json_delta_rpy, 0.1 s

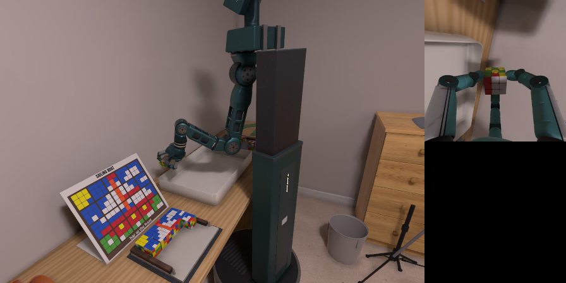R 347 312 946, 75 16 -64, 65 -6 76, 44, tips 0 -31 152, 26 15 152, -26 15 152. Base. Camera -584 768 1443, 71 -60 -38, -66 -75 -7

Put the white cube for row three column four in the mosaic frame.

{"arm": {"position": {"x": -24.2, "y": 14.1, "z": -0.3}, "rotation": {"roll": 0.7, "pitch": 1.6, "yaw": -3.0}, "grip": 0.20}}
